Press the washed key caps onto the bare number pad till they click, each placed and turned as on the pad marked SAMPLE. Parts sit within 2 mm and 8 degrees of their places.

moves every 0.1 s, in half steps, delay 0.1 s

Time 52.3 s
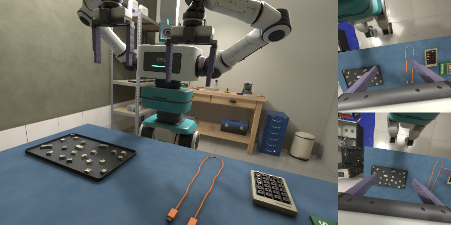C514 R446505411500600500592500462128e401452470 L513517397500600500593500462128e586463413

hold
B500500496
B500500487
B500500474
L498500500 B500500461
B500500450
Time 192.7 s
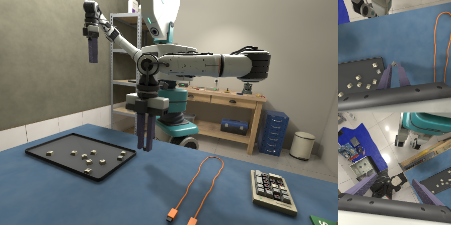C514 R393505495500600500551500414128e396456568 L485571379499600500591501458020e560497382

L611500451501530497500
L610500449499530498500
L611502451499530498500
L611502451499530498500
L611502451500530500500
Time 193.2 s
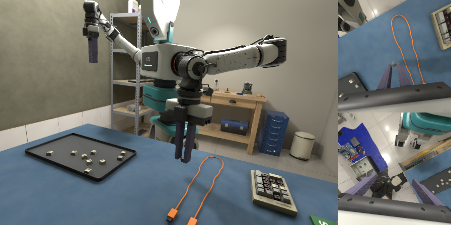C514 R393505495500600500551500414128e396456568 L515571366500600500576501435020e580485400

L611502451500530500500e530492547
L611502451497530499500e523498540
L609504452499530498500e516500530
L609506452499528498500e512506519
L602506455499526498500
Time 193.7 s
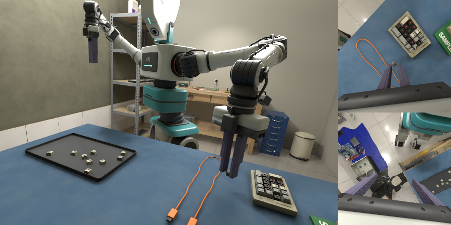C514 R393505495500600500551500414128e396457568 L546572353499600501555501416020e587483412

L593506460499522498500
L572508468499516498500
L552506477499510498500
L531504485
L516504492
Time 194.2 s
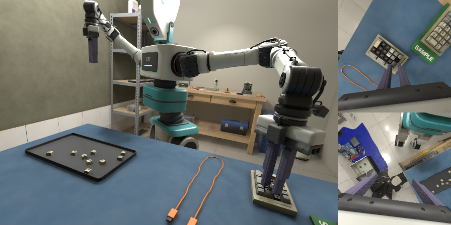C514 R393505495500600500551500414128e396456568 L568574343499600501539501408020e588485413

hold
L500500500
hold
hold
L500500500
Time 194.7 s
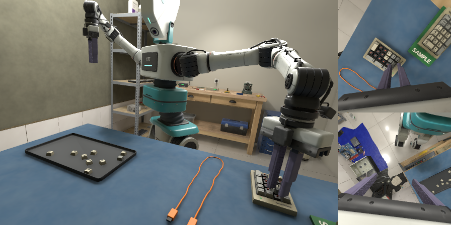C514 R393505495500600500551500414128e396456568 L570574342500600500539500408020e588486412

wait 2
L500508500
L499514498
L499512498
L500508500499500498510
L500504500499500498505
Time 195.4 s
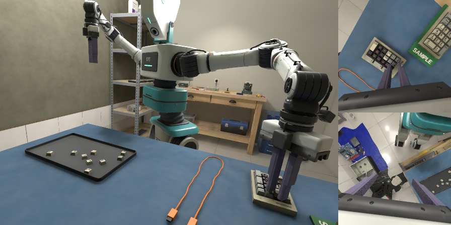C514 R393505495500600500551500414128e396456568 L570576342500600500539500408020e588486412

hold
hold
hold
hold
L503500501
L507496503
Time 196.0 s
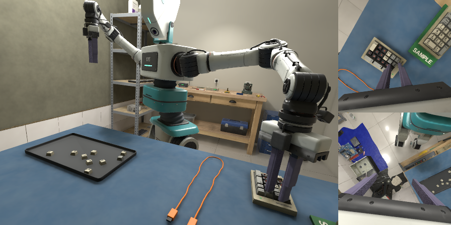C514 R393505495500600500551500414128e396456568 L570577342500600500539500408025e588486411

L510492505500500500481
L509494504
L504498502
hold
L500502500
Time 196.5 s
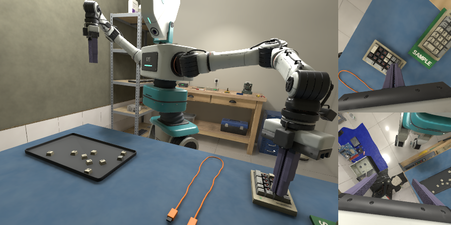C514 R393505495500600500551500414128e396456568 L572576343500600500539500408003e588486413

L500506500
L500512500
L500514500
L499516498
hold
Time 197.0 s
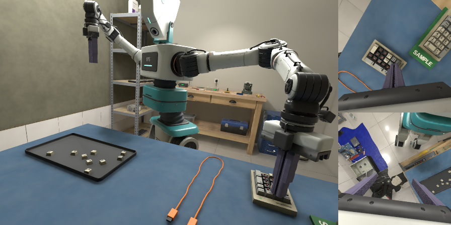C514 R392505495500600500551500414128e396456568 L572577343500600500539500408003e588486413

hold
hold
L499496498
L497480499500500500524
L479472504498496501500
L457474511500490500500
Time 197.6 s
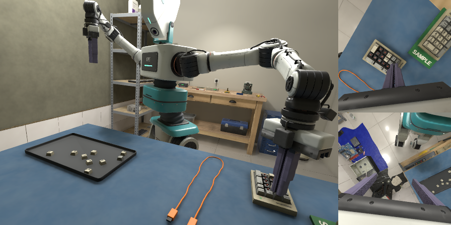C514 R393505495500600500551500414128e396456568 L571574343500600500539500408003e588485413

L431478515500482500500
L410480519500478500500
L396482523500474500500e489494483
L390486525501472502500e486504474
L386490525501472502500
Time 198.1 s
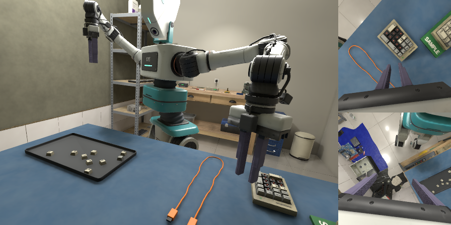C514 R393505495500600500551500414128e396456568 L549569348501600499556499417027e587482411

L386492525501472502500
L386494525501472502500
L386496525501472502500
L386500525501472502500
L386500525501472502500
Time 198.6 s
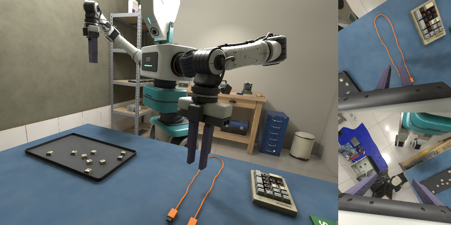C514 R393505495500600500551500414128e396456568 L517567355500600500576499435027e579485399

L385502523500472500500
L386504525500470500500
L386504525501470502500
L386506525501472502500
L386508525498472501500
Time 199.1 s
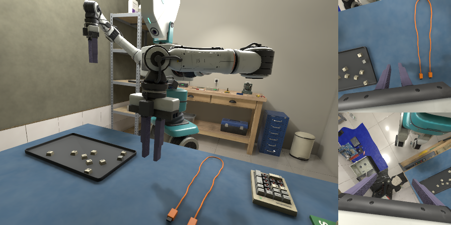C514 R393505495500600500551500414128e396456568 L486568362500600500591500458027e561496382

L386510525498472501500e400548462
L385514523501472502500e394540470
L387518524501474502500
L396522523498476501500
L409522520498480501500
